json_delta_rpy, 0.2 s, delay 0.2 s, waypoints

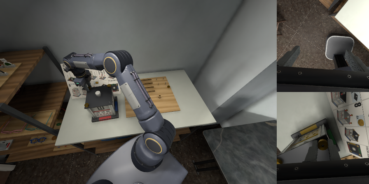R 613 -109 1044, 1 0 -100, 62 -79 0, 23. L 423 332 1174, 0 0 -100, 0 -100 0, 110. Base. Head -42 52. Camera 29 -49 1602, 45 -41 -79, -67 -74 0

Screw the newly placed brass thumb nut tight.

{"right": {"position": {"x": -1.5, "y": -1.3, "z": 0.1}, "rotation": {"roll": 0.0, "pitch": 0.5, "yaw": -56.6}, "grip": 0.13}, "left": {"position": {"x": -0.1, "y": -0.1, "z": 0.2}, "rotation": {"roll": 0.0, "pitch": -0.1, "yaw": 0.0}}, "base": {"forward": 0.1, "left": 0.4, "turn_left": 0.0}, "head": {"pan": 0.4, "tilt": -0.1}}
